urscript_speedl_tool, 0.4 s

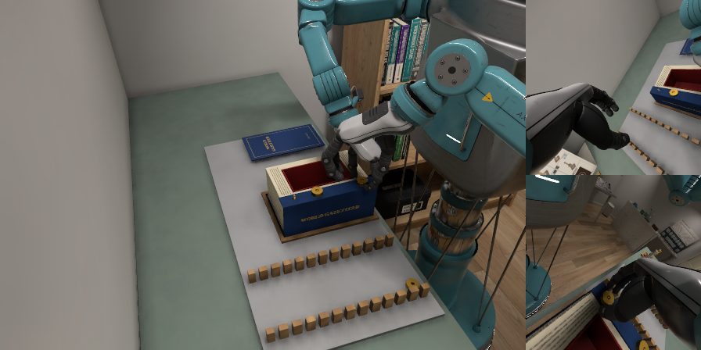R 194 619 725, 0 100 1, 55 1 -83, 35, tips 15 22 125, 24 72 126, 6 71 125. L 133 437 527, 0 100 0, 99 0 -16, 46, tips 15 -16 124, 24 -77 125, 7 -77 125. Base. Camera 748, -3 64 77, 100 5 0

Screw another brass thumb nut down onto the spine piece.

speedl(in_tool([0.001, -0.001, -0.001, 0.00, 0.00, -1.75]), a=5) # right
rq_move(162) # right
set_thumb([0.000, 0.000, 0.000]) # right
set_index([0.000, 0.000, 0.000]) # right
set_middle([0.000, 0.000, 0.000]) # right
speedl(in_tool([0.000, 0.000, 0.000, 0.00, 0.00, 0.00]), a=5) # left
rq_move(134) # left
set_thumb([0.000, 0.000, 0.000]) # left
set_index([0.000, 0.000, 0.000]) # left
set_middle([0.000, 0.000, 0.000]) # left
set_base([0.000, 0.000, 0.000])
